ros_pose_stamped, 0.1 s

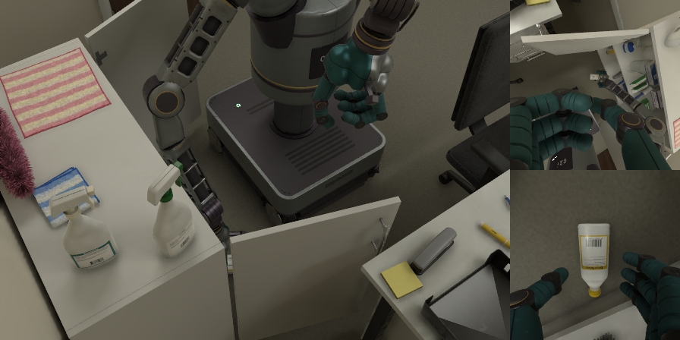R 278 -565 103, 0 -1 -100, 86 -52 0, 114, tips 0 -72 232, 37 70 235, 0 70 235, -37 70 235. L 543 -326 1029, -8 -27 -96, -41 -87 28, 0, tips 0 0 232, 37 -17 173, 0 -17 173, -37 -17 173. Camera 1177 -953 2057, -48 31 -82, 55 84 -1
right_pose: {position: {x: 0.2784, y: -0.5651, z: 0.1031}, orientation: {x: 0.871, y: 0.491, z: -0.003, w: 0.004}}
right_gripper: {position: 0.1138}
right_thumb: {thumb_x: 0.0000, thumb_y: -0.0725, thumb_z: 0.2320}
right_index: {index_x: 0.0368, index_y: 0.0699, index_z: 0.2349}
right_middle: {middle_x: 0.0000, middle_y: 0.0696, middle_z: 0.2349}
right_ring: {ring_x: -0.0368, ring_y: 0.0698, ring_z: 0.2346}
left_pose: {position: {x: 0.5428, y: -0.3264, z: 1.0291}, orientation: {x: 0.966, y: -0.214, z: -0.008, w: 0.143}}
left_gripper: {position: 0.0000}
left_thumb: {thumb_x: 0.0000, thumb_y: -0.0004, thumb_z: 0.2316}
left_index: {index_x: 0.0368, index_y: -0.0175, index_z: 0.1728}
left_middle: {middle_x: 0.0000, middle_y: -0.0174, middle_z: 0.1728}
left_ring: {ring_x: -0.0368, ring_y: -0.0174, ring_z: 0.1728}

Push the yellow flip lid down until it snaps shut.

right_pose: {position: {x: 0.2785, y: -0.5638, z: 0.0986}, orientation: {x: 0.871, y: 0.491, z: -0.003, w: 0.003}}
right_gripper: {position: 0.1147}
right_thumb: {thumb_x: 0.0000, thumb_y: -0.0723, thumb_z: 0.2320}
right_index: {index_x: 0.0369, index_y: 0.0698, index_z: 0.2348}
right_middle: {middle_x: 0.0000, middle_y: 0.0700, middle_z: 0.2349}
right_ring: {ring_x: -0.0369, ring_y: 0.0702, ring_z: 0.2346}
left_pose: {position: {x: 0.5429, y: -0.3264, z: 1.0272}, orientation: {x: 0.966, y: -0.214, z: -0.009, w: 0.142}}
left_thumb: {thumb_x: 0.0000, thumb_y: -0.0003, thumb_z: 0.2315}
left_index: {index_x: 0.0369, index_y: -0.0176, index_z: 0.1728}
left_middle: {middle_x: 0.0000, middle_y: -0.0173, middle_z: 0.1727}
left_ring: {ring_x: -0.0369, ring_y: -0.0176, ring_z: 0.1728}
